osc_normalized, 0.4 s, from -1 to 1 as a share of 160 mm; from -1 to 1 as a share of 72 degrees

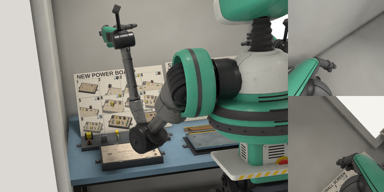R 528 -167 1207, 56 82 -5, 82 -56 11, 96, tips 15 -12 123, 21 106 124, 4 106 125, -13 107 122, -28 104 102. L 506 352 1303, 85 -52 5, -52 -85 9, 96, tips 15 12 123, 23 -106 124, 6 -106 125, -10 -41 67, -22 -39 62. Base. Camera -989 482 1505, 94 -13 -31, -16 -99 -6

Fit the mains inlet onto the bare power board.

[0.000, 0.000, 0.000, 0.000, 0.000, 0.000, -1.00, 0.000, 0.000, 0.000, 0.000, 0.000, 0.000, 0.000, 0.000, 0.000, 0.000, 0.000, 0.000, 0.000, 0.000, 0.000, -0.040, 0.034, -0.192, 0.028, 0.029, 0.007, -0.48, 0.001, -0.108, 0.006, 0.002, 0.123, 0.008, -0.001, 0.103, 0.000, 0.000, 0.000, 0.000, -0.003, -0.007, -0.019, 0.000, 0.000, 0.000]
